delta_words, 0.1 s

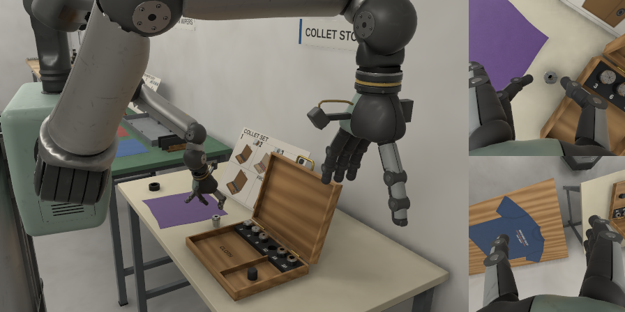R 191 262 572, 0 100 0, -32 0 95, 126, tips 0 -75 145, 23 74 147, 0 74 147, -23 74 147. L -83 698 1419, 22 90 37, 86 0 -51, 46, tips 0 32 145, 23 -100 132, 0 -31 147, -23 -100 131. Base. Camera 788, 0 34 94, 100 1 0

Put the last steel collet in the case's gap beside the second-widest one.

R right 0 tipaway 0 L right 1 down 10 near 1 tipaway 0 open 1t500500500i500496496m500500500r500496496 B500500500
